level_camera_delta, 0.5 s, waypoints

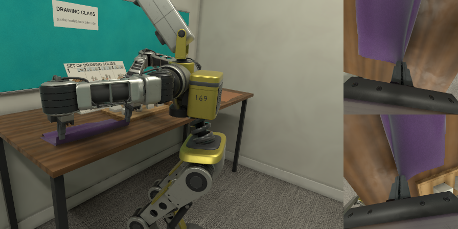R -197 392 1114, -14 98 13, -73 -19 66, 2. L -415 391 872, -14 98 13, 73 19 -66, 2. Base. Camera 437, 2 31 95, 100 -5 0

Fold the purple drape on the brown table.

R525526477500500500522 L525526477500500500522 B500500500
